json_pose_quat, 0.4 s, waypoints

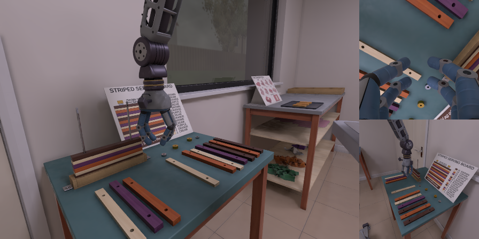R 702 -83 953, 0 0 -100, 96 26 0, 26, tips 18 -21 147, 18 21 147, -18 21 146, -18 -21 147. Base. Camera 385 331 1132, 48 -85 -23, -87 -49 -4
{"arm": {"position": [0.702, -0.083, 0.953], "rotation": [0.002, -0.606, -0.795, 0.001], "gripper": 0.026, "thumb": [0.018, -0.021, 0.147], "index": [0.018, 0.021, 0.147], "middle": [-0.018, 0.021, 0.146], "ring": [-0.018, -0.021, 0.147]}, "base": [0.000, 0.000, 0.000]}

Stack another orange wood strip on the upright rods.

{"arm": {"position": [0.638, -0.146, 0.936], "rotation": [0.004, -0.377, -0.926, 0.002], "thumb": [0.018, -0.020, 0.146]}}
